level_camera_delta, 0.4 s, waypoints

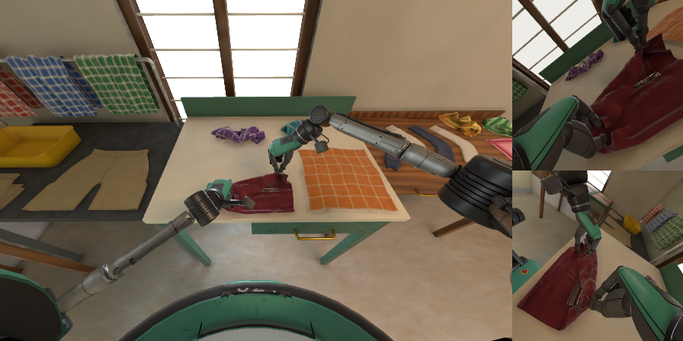R 79 460 385, 0 100 -8, -100 1 4, 0, tips 14 39 126, 17 52 126, 6 45 63, -11 43 56, -22 42 51. L -92 526 302, 7 99 10, 0 10 -99, 5, tips 15 -32 123, 16 -60 125, 7 -44 75, -10 -40 66, -21 -39 59. Base. Head 0 48. Camera 1392, 0 77 64, 100 0 0

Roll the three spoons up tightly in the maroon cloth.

R500500500500500500501t502520493i504482493m500500501r500500500l501499501 L500501504500500500511t500509501i499494500m500500500r500500500l500500499 B500500500
